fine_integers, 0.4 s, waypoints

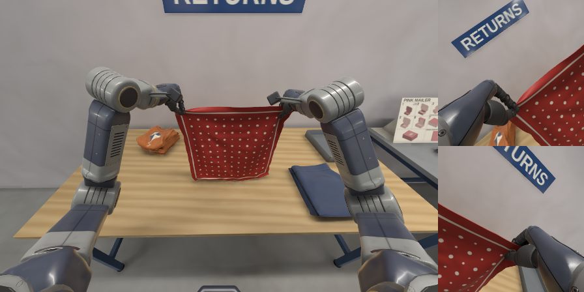R 587 -226 1212, 44 -1 -90, 89 -13 44, 0, tips 17 46 125, 26 52 126, 6 46 125, -10 43 56, -22 41 51. L 588 132 1229, 41 -16 -90, -88 19 -44, 0, tips 13 -42 124, 23 -43 123, 9 -54 127, -10 -43 56, -22 -42 51. Base. Head 0 40. Camera 119 -1 1465, 76 0 -65, 0 -100 0
58748,-22583,121184,21006,18427,4712,0,1699,4562,12484,2579,5177,12620,614,4585,12460,-997,4330,5572,-2175,4150,5068,58771,13204,122901,-17778,22341,-5765,0,1283,-4205,12405,2342,-4290,12309,914,-5397,12674,-1004,-4301,5589,-2197,-4199,5058,0,0,0,-13,7006

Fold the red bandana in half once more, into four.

62314,-22569,119021,20916,18603,4842,0,2117,8712,9964,1635,2726,11376,311,2829,11219,-1038,4289,5570,-2123,4130,5095,62333,13284,120779,-17774,22312,-5791,0,1726,-6156,11607,2005,-3807,12051,570,-4113,12005,-1050,-4338,5597,-2153,-4171,5008,-5,-3,-3,-13,7010
